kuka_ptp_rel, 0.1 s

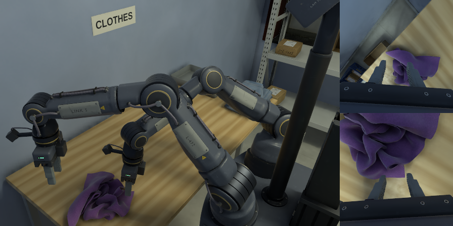R joints -45 73 21 61 -36 63 42, 392 281 50, 6 9 -99, 51 -86 -5, 44. L joints -3 36 -47 61 7 81 2, 503 476 196, -3 4 -100, 61 -79 -5, 45. Torso joints 459. Base. Camera -135 801 842, 48 -68 -55, -80 -59 3

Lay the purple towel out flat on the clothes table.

R: PTP_REL {A1 0.19, A2 0.83, A3 -0.12, A4 0.16, A5 -0.45, A6 -0.92, A7 0.25}
L: PTP_REL {A1 0.00, A2 -0.01, A3 0.00, A4 0.05, A5 0.00, A6 -0.05, A7 -0.01}
